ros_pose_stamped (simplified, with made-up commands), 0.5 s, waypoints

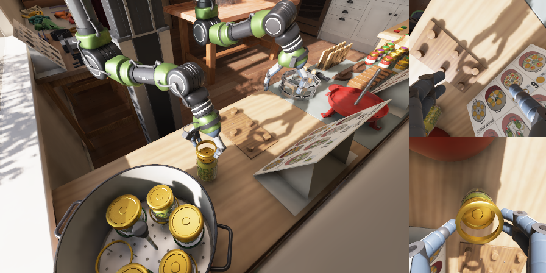R 478 -90 163, 0 0 -100, -98 -17 0, 65, tips 0 -39 145, 12 42 147, -12 42 146. L 479 275 242, 0 0 -100, 83 56 0, 100, tips 0 59 145, 12 -58 147, -12 -58 147. Base. Camera 787 -332 641, -54 41 -73, 62 79 -2
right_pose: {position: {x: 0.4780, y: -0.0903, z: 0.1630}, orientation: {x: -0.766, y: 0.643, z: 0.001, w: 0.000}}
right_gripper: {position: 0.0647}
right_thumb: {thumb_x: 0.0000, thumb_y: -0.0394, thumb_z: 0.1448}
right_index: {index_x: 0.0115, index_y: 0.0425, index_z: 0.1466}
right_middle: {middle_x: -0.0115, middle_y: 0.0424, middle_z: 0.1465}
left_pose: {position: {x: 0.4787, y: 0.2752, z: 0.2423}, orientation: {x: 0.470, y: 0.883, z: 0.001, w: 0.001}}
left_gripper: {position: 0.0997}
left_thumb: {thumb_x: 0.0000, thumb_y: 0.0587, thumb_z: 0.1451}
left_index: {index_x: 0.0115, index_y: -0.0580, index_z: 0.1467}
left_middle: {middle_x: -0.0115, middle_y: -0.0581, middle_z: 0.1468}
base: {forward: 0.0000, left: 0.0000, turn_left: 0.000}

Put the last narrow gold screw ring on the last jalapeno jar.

right_pose: {position: {x: 0.4803, y: -0.0913, z: 0.1459}, orientation: {x: -0.766, y: 0.643, z: 0.000, w: 0.001}}
right_gripper: {position: 0.0500}
right_thumb: {thumb_x: 0.0000, thumb_y: -0.0083, thumb_z: 0.1362}
right_index: {index_x: 0.0115, index_y: 0.0143, index_z: 0.1407}
right_middle: {middle_x: -0.0115, middle_y: 0.0165, middle_z: 0.1416}
left_pose: {position: {x: 0.4788, y: 0.2753, z: 0.2422}, orientation: {x: 0.470, y: 0.883, z: 0.001, w: 0.001}}
left_gripper: {position: 0.1001}
left_thumb: {thumb_x: 0.0000, thumb_y: 0.0590, thumb_z: 0.1451}
left_index: {index_x: 0.0115, index_y: -0.0586, index_z: 0.1467}
left_middle: {middle_x: -0.0115, middle_y: -0.0585, middle_z: 0.1467}
base: {forward: 0.0001, left: 0.0000, turn_left: 0.000}
